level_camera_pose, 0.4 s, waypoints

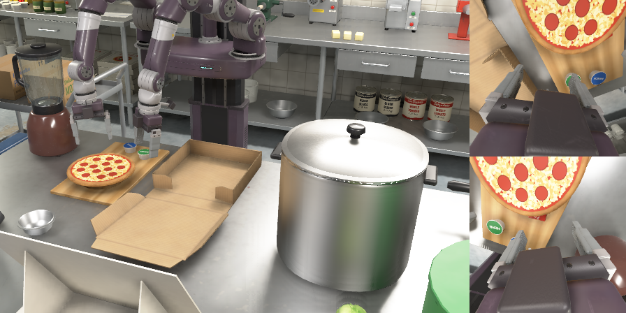R -460 721 1569, 10 99 -9, -97 7 -23, 94. L -278 724 1506, -13 99 -1, -57 -7 82, 94. Base. Camera 1681, 0 45 89, 100 -1 0
R385680642510599491403507477094 L431681627487599499443493582094 B500500500

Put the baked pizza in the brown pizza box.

R377680632520597487426506433094 L428681612476597503490495599094 B500499500
